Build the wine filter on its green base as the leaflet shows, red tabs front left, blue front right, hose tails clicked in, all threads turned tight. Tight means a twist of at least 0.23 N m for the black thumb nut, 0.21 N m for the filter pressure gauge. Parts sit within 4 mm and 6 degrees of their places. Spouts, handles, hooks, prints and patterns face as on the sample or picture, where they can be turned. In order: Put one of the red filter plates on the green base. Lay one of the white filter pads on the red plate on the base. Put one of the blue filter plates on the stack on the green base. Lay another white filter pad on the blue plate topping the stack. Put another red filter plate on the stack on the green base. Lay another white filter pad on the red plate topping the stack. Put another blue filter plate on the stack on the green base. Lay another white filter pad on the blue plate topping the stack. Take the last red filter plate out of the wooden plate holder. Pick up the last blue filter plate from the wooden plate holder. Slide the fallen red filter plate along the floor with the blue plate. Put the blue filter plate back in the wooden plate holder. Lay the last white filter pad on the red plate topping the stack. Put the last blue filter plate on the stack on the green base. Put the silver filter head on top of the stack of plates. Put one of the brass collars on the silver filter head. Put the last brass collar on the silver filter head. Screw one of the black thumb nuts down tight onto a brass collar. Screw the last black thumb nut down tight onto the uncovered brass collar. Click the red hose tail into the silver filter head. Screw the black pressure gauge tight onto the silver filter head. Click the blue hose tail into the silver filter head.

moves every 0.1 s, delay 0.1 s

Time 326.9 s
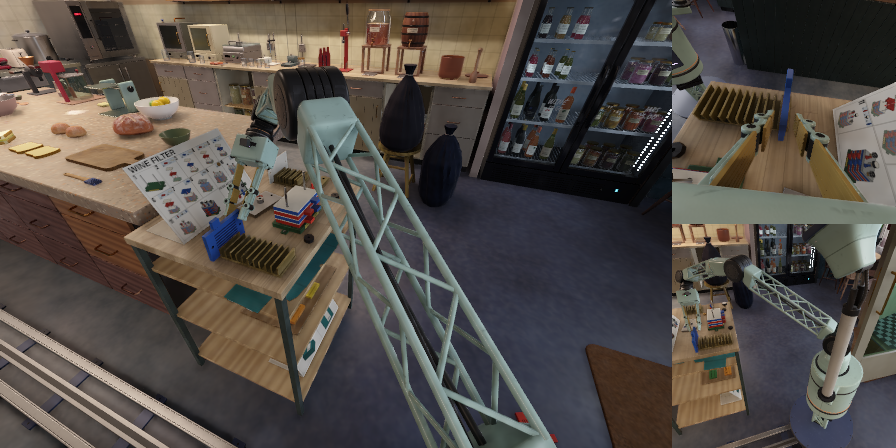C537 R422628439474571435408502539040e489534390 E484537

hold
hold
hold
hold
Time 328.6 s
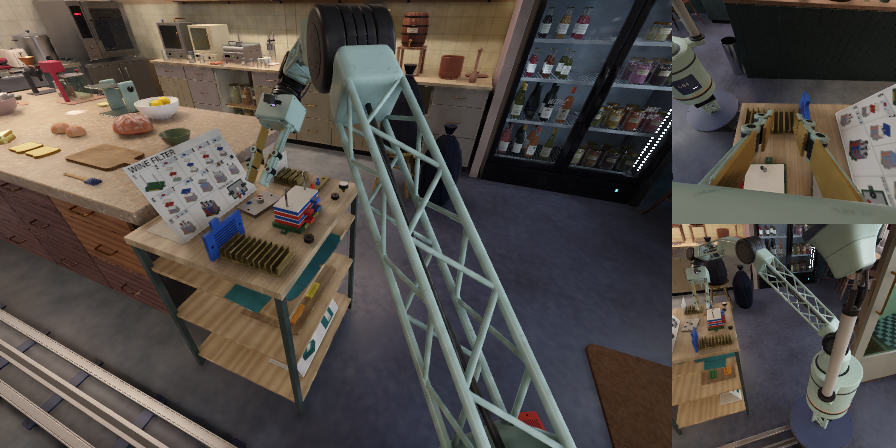C537 R448597439468571437414506551040e508510381 E484537

R567500485506508494500
R566499485507507494500
R566500485508506494500
R566500484509506493500
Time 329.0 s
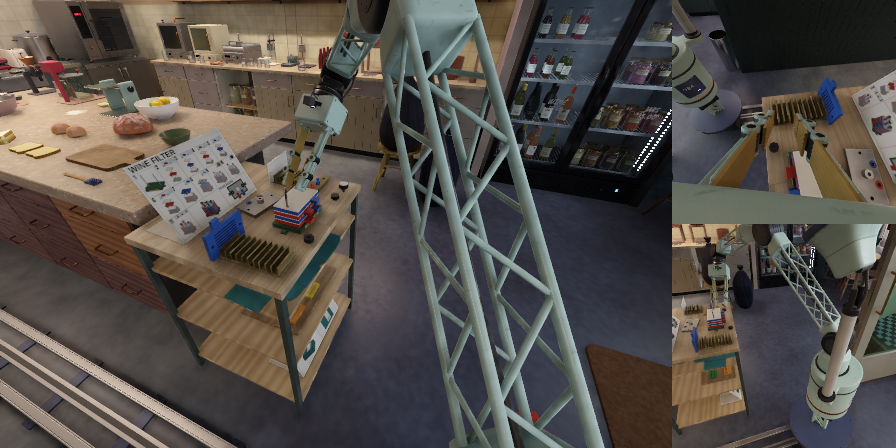C537 R476597432463577447423506563040e526489368 E484537

R566502485510506493500
R566504485510506493500
R566506485509506492500
R565510484508506492500
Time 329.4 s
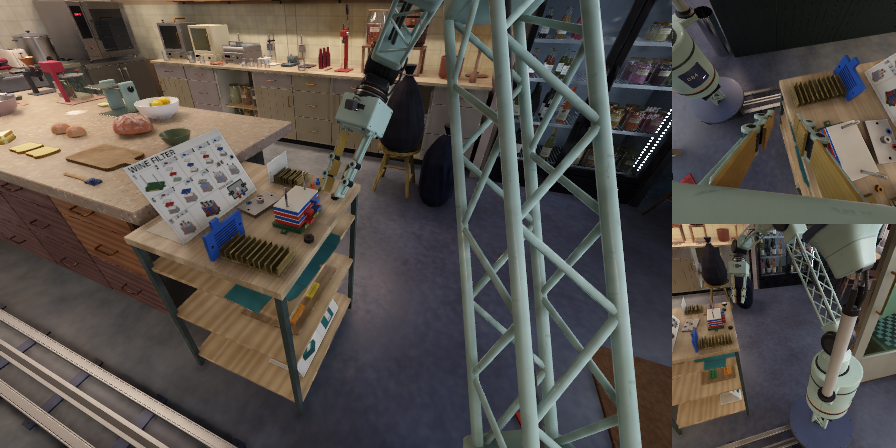C537 R504598425462585462431502572040e541473351 E484537

R564514485507506492540
R564519485506506492540
R563522485505505492540
R561527485504505492540
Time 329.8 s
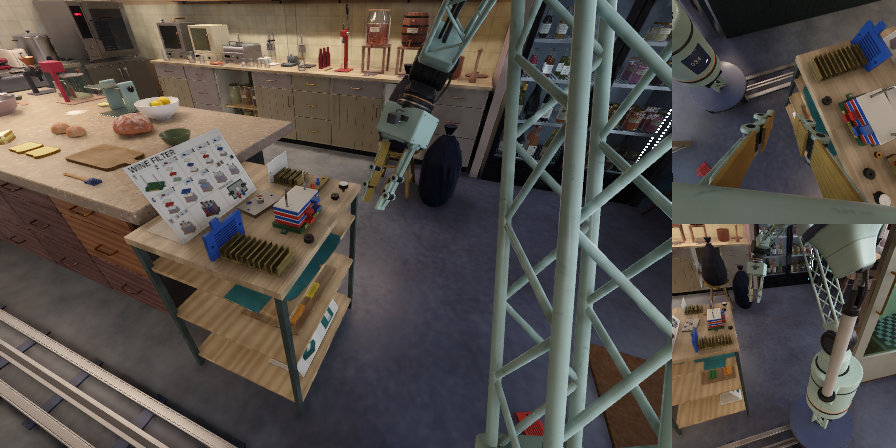C537 R531604417466591475439499579046e553464339 E484537

R559530486502505492540
R557534486501505492540
R555538486500505493540
R552542486499505494540
